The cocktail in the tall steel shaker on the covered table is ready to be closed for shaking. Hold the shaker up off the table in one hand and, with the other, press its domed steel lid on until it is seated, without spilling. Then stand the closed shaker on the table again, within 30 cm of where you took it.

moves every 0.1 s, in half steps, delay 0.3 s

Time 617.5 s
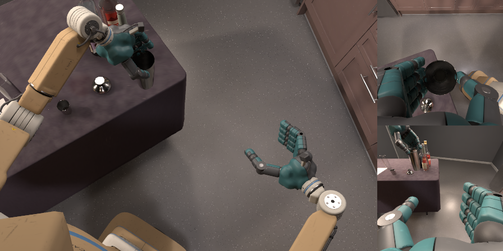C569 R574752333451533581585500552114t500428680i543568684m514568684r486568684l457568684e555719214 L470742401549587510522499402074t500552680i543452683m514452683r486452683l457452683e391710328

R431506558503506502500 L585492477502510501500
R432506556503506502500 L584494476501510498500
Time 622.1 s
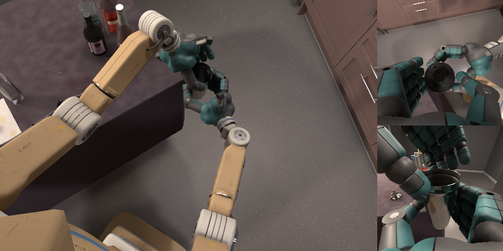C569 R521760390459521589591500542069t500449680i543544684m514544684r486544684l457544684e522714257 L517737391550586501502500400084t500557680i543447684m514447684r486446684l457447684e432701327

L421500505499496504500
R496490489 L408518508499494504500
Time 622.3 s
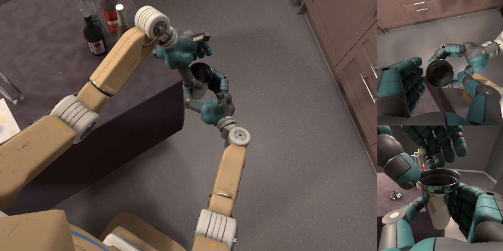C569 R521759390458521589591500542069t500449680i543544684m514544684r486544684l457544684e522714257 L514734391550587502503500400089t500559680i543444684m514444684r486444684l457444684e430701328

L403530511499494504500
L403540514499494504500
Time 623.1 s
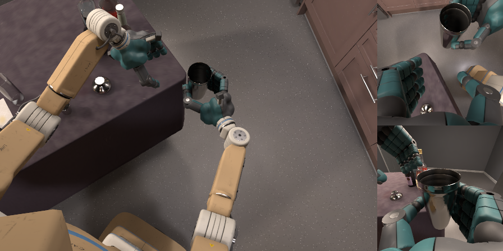C569 R520759390458521589591500542069t500449680i543544684m514544684r486544684l457544684e522714257 L476746398544590505512500401089t500559680i543444684m514444684r486444684l457444684e403711328

L410548519501490506500
L409544516500490507500
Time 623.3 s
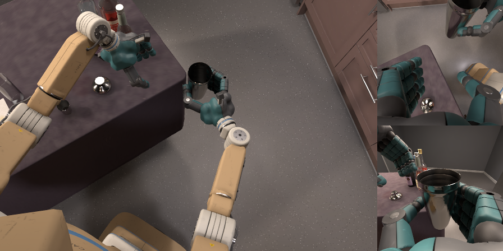C569 R521759390459521589591500542069t500449680i543544684m514544684r486544684l457544684e522714257 L466752400542590506515499401089t500559680i543444684m514444684r486444684l457444684e396712327

L408544515500490507500
L409542516499490504500
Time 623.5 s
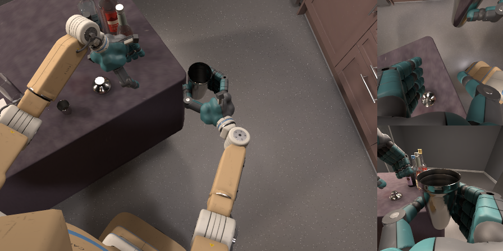C569 R520759390458521589591500542069t500449680i543544684m514544684r486544684l457544684e522714257 L456758403540591507519500402089t500559680i543444684m514444684r486444684l457444684e390712326

L409542513499490504500
L419536511501492506500
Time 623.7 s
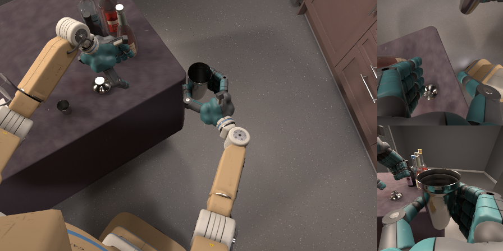C569 R520759390459521589591500542069t500449680i543544684m514544684r486544684l457544684e522714257 L446763405538592508522500403089t500559680i543444684m514444684r486444684l457444684e384712325

L431530510501492506500
L450522507
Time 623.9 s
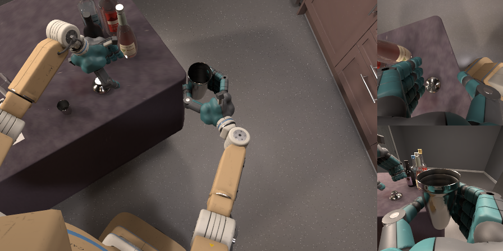C569 R521759390459521589591500542069t500449680i543544684m514544684r486544684l457544684e522714257 L436768407536593509526499403089t500559680i543444684m514444684r486444684l457444684e379712325

L465514503500496503500
L483506499
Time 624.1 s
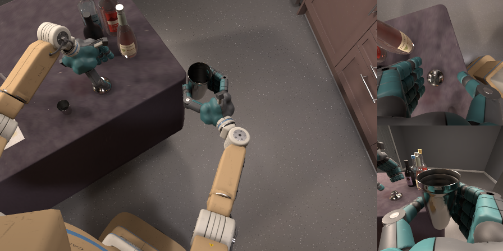C569 R520759390459521589591500542069t500449680i543544684m514544684r486544684l457544684e522714257 L427773409534593510528500404089t500559680i543444684m514444684r486444684l457444684e375711324

hold
L498496496
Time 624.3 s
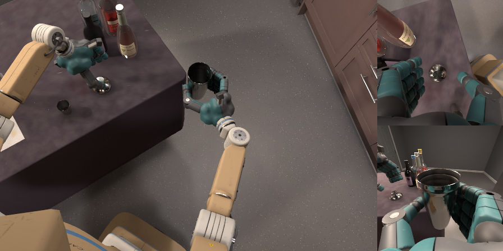C569 R520759390459521589591500542069t500449680i543544684m514544684r486544684l457544684e522714257 L423775410534594510530499405089t500559680i543444684m514444684r486444684l457444684e373711324

hold
Lt500497500i500503500m500503500r500503500l500503500
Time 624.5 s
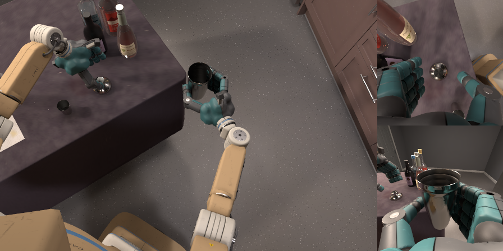C569 R521759390459521589591500542069t500449680i543544684m514544684r486544684l457544684e522714257 L421776410533594510531500405089t500559680i543444684m514444684r486444684l457444684e372710324

L501502496t500491500i500508500m500508500r500508500l500508500
L501512496t500488500i500512500m500512500r500512500l500512500
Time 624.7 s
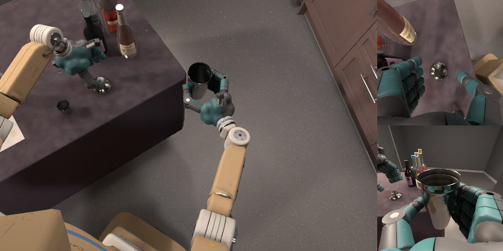C569 R521759390458521589591500542069t500449680i543544684m514544684r486544684l457544684e522714257 L421776410533594510531500405089t500559680i543444684m514444684r486444684l457444684e372710324

L502520497t500488500i500512500m500512500r500512500l500512500
L501526498t500488500i500511500m500511500r500511500l500511500
